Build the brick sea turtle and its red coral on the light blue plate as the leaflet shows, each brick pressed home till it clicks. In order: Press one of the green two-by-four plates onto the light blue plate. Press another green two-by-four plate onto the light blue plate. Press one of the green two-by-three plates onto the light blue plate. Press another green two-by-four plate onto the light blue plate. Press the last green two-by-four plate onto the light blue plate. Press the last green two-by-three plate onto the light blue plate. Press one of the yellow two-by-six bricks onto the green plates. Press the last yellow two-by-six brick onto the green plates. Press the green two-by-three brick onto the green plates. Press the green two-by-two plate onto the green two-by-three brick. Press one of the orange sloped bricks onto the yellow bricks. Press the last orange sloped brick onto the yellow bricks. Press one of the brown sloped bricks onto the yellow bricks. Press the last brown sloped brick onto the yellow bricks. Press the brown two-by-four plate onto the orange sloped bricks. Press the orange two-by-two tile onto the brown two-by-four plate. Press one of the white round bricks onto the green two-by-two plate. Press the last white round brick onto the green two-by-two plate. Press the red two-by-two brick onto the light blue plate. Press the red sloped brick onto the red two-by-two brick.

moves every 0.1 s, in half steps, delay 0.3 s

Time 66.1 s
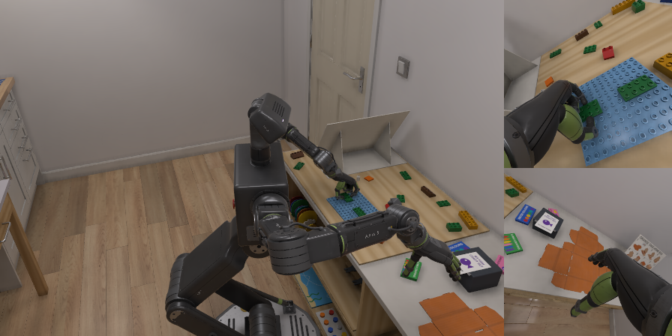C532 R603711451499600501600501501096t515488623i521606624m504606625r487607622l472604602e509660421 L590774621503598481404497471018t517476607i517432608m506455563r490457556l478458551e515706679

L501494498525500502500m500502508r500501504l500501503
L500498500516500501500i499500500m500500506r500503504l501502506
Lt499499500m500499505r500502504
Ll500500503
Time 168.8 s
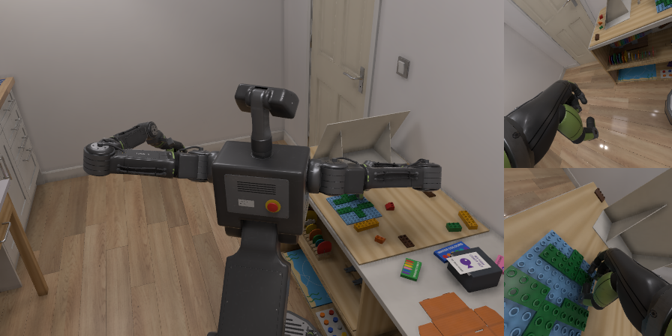C532 R600771622519598506471500596010t517529606i518564608m506543574r490540566l479539559e630692535 L413721623500600501438501422018t517476606i517430608m507456574r490460566l479461559e372660535

Rt500501500
R500504500t501505497i501493497m500500499r500500498l501500498
R500512500t500501500i500499500m500501500r500500499l501500500
R500520500t501503498i501496498m500500499r500500499l500500499
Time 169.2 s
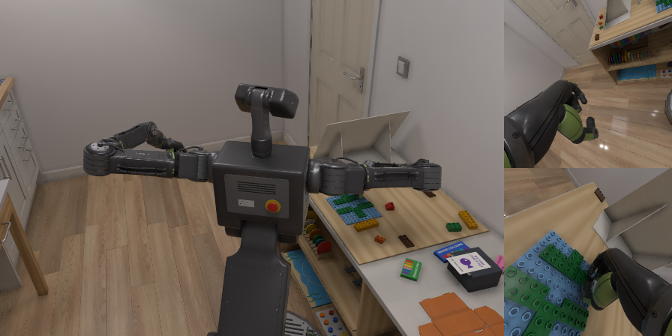C532 R600771622519598506471500596004t517533607i518561608m506543574r490540566l478539560e630692535 L413721623500600501438501422018t517476606i517430608m507456574r490460566l479461559e372660535

R502522501t500498501i500503501m500500501r500500501l500500501
R503524499t500499502i499504502
R504524499t500498503i499505504
R504522499i498505504
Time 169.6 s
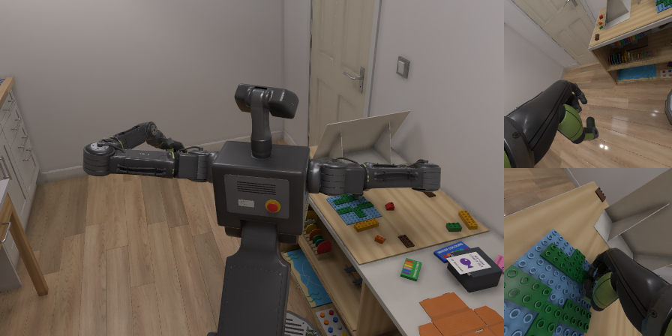C532 R600773622519598506471499596000t518535604i519557605m506543574r490540565l479539559e630693536 L413721622500600502438501422018t517476606i517430608m507456574r490460566l479461559e372660535

R504524499t501497504i498505504
R504526499t501496505i498506505
hold
Rt502496506i498507505
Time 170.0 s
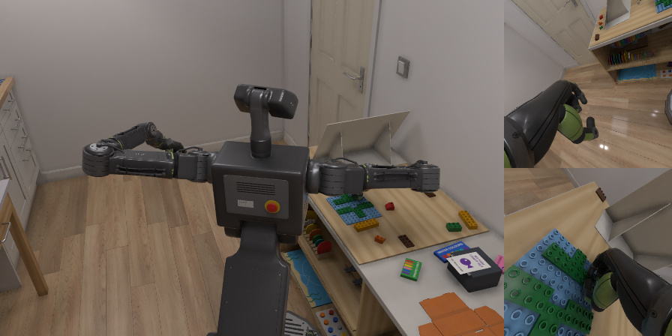C532 R599773622519598507471499596000t517536604i519558605m506543574r490540566l479539560e630694536 L412721622500600502438501422018t517476606i517430608m507456574r490460566l479461559e372660535

Rt502495506i498507505
R507522498t502489506i497515505
R507502498t502484506i497520504
R507478498i497520504
R507462498t502485504i500504499
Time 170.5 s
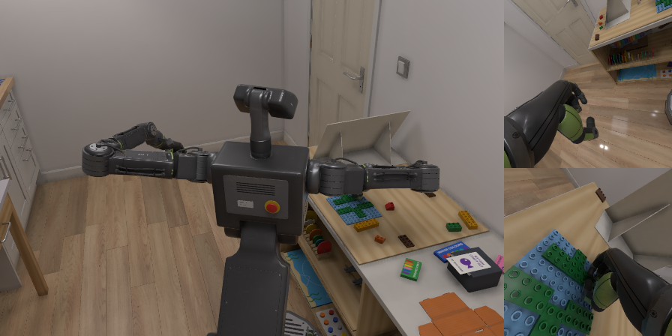C532 R599773623519598507471499596003t516534605i518560607m506543574r490540566l479539560e630694536 L412721622500600502438501422018t517476606i517430608m507456574r490460566l479461559e372660535

R503452499t500497499i501494498
R498456499t499504497i501492497
R497462501
R500478500t499505498
